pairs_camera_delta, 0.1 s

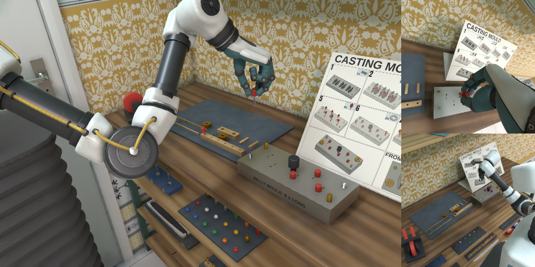R 124 -104 749, 12 85 52, 98 -17 5, 7, tips 15 36 125, 24 57 126, 6 58 125, -10 41 61, -21 40 55. Base. Camera 522, -10 -87 -48

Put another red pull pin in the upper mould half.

position x=+25 y=+43 z=-11 rotation rx=+0.3 ry=+2.6 rz=+1.5 grip=-7 thumb thumb_x=+0 thumb_y=+5 thumb_z=-1 index index_x=+0 index_y=-2 index_z=+0 middle middle_x=+0 middle_y=-2 middle_z=-1 ring ring_x=+0 ring_y=+0 ring_z=+1 little little_x=+0 little_y=+0 little_z=+0 | base forward=+0 left=+0 turn_left=+0.0
